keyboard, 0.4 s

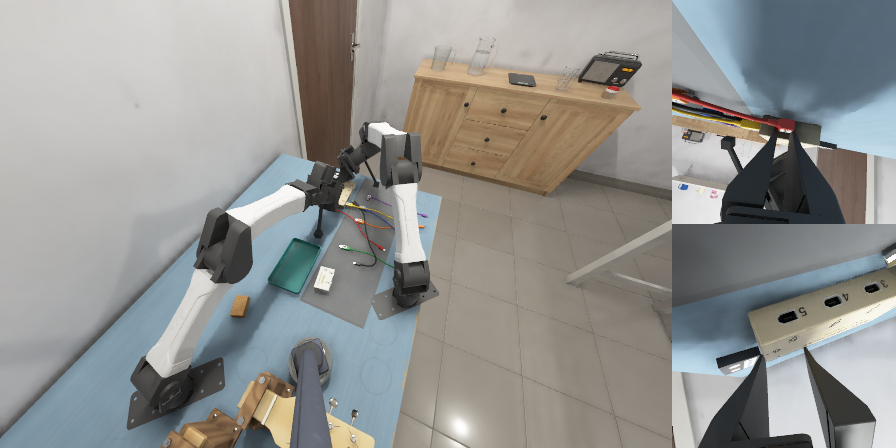R 22 607 711, -78 62 -2, -16 -23 -96, 42. L -5 614 568, 38 66 64, -88 4 48, 14. Camera 637, 0 78 62, 100 0 0

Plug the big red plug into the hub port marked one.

R> a4 s9 i1 e2 j1 x1 L> a8 s8 i1 e4 j1 x10
